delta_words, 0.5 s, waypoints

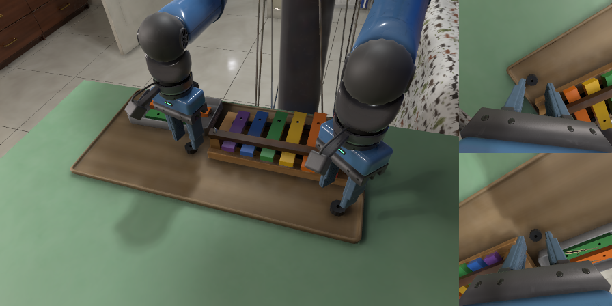R -124 464 484, 1 100 1, -83 0 56, 40. L 148 447 321, -4 100 -2, -51 0 86, 40. Base. Camera 515, -6 73 68, 100 8 0

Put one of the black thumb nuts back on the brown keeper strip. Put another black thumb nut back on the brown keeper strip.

R right 1 down 4 tipaway 0 L right 6 down 20 near 5 tipaway 1 ccw 3 tipright 2 B500500500
